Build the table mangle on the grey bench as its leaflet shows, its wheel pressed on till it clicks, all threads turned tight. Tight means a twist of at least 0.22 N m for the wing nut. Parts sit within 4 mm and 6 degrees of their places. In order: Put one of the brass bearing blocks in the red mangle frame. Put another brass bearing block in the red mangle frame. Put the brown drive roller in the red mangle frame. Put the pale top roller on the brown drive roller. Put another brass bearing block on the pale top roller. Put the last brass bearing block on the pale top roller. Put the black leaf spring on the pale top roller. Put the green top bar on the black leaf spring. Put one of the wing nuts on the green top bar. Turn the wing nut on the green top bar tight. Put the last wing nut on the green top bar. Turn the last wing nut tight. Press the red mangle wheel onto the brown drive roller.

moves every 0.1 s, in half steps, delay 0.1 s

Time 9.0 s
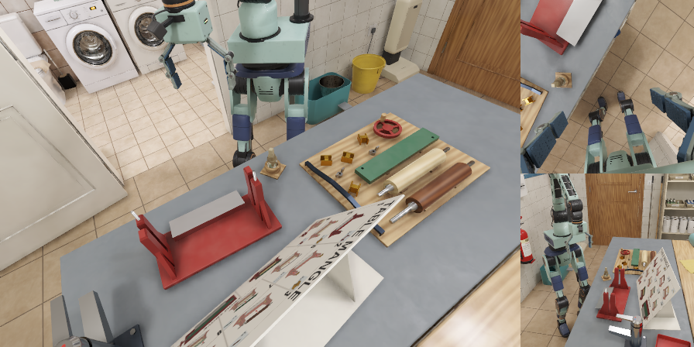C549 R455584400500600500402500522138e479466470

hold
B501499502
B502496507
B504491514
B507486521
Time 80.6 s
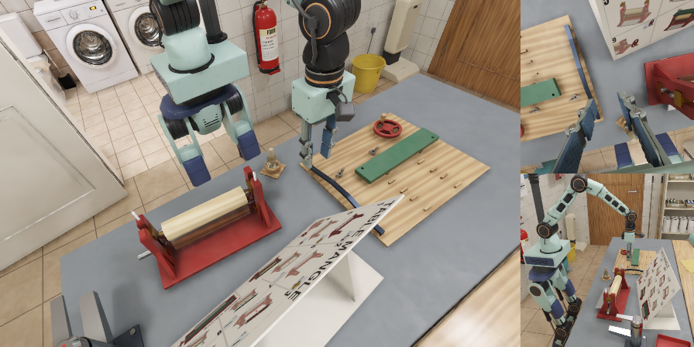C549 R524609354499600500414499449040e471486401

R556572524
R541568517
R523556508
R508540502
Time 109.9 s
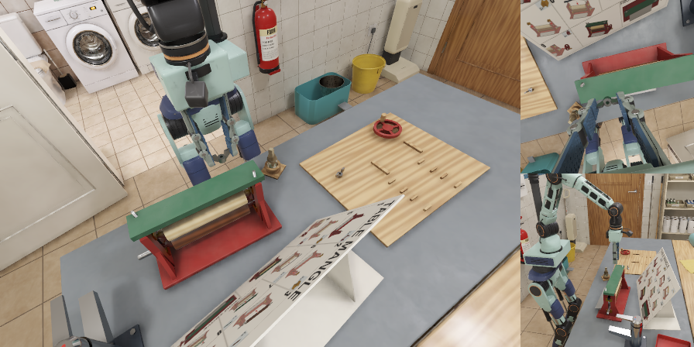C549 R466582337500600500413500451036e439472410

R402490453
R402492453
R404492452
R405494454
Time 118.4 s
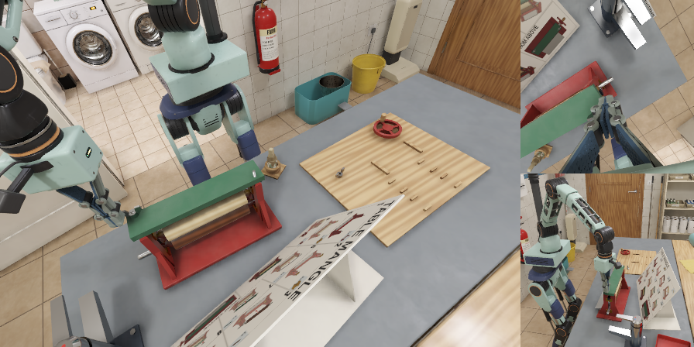C549 R420595316500600500402500479000e423484393

R501500547501482502500
R519498544500482500500
R533500532500482500500
R537500518502484499500
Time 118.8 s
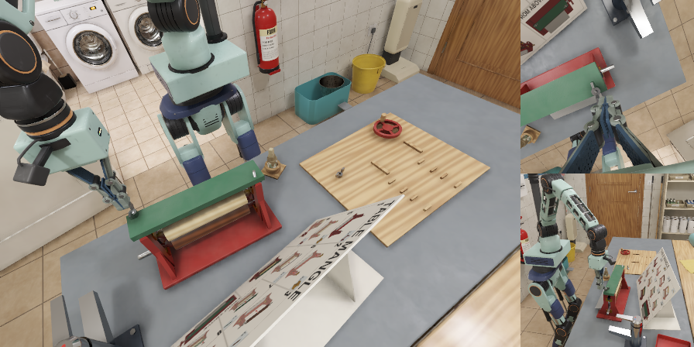C549 R422595325500600499406500466000e424479400

R547500502502484499500
R547500486501482502500
R538500470500482500500
R526500461500482500500
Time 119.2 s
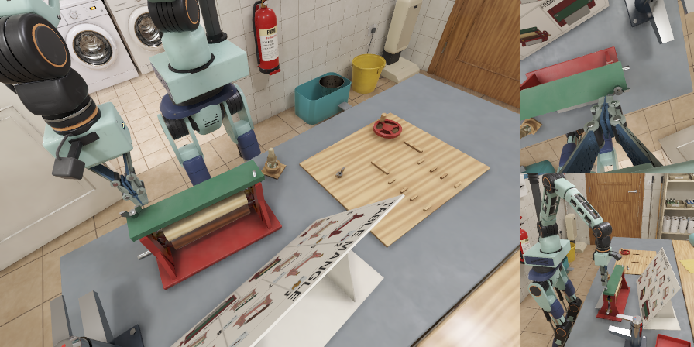C549 R431595323500600500411500454000e427480398

R509500454500482500500
R493500454500484500500
R476500461499484498500
R466502471499482498500
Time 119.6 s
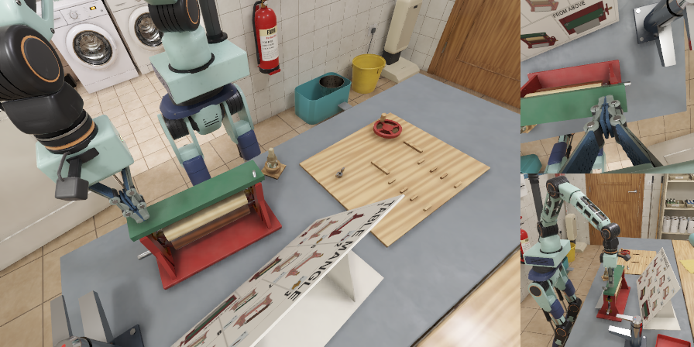C549 R431595313500600501418501442000e425486391

R456500485498482501500
R454500502498484501500
R458500518498484501500
R464500531500482500500
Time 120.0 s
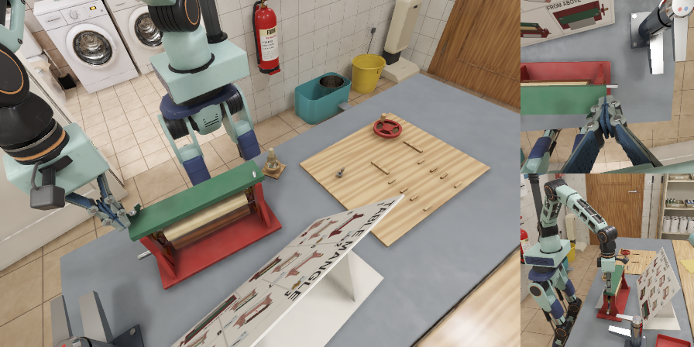C549 R422595313500600500427500432000e421486392

R477500542500482500500
R493500547500482500500
R512498543501482502500
R524498535501484502500
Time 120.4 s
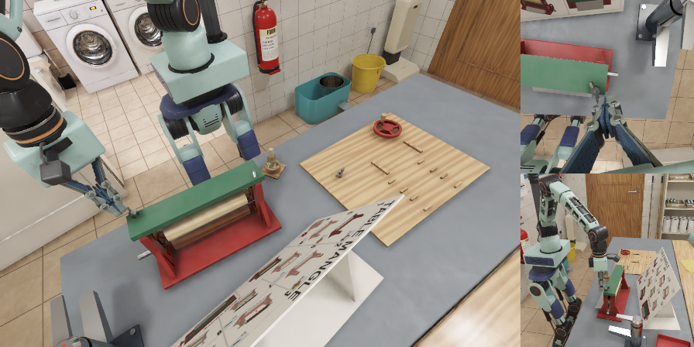C549 R419595322500600500437500423000e419481398

R537500526502484499500
R543500513502484499500
R531500503500490500500
R512500501500496500500
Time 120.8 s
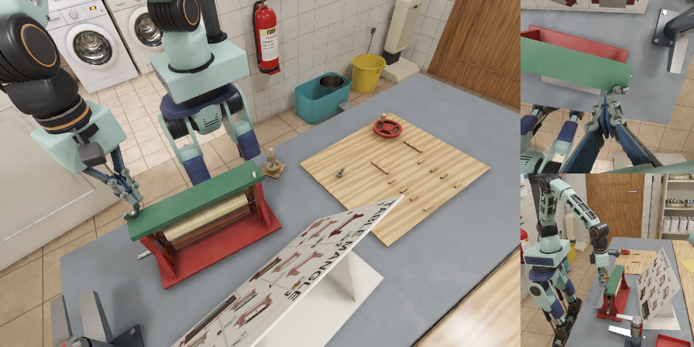C549 R427595326500600500445500416000e422479400

hold
hold
R517500489500492500500e495508491
R533500477500486500500
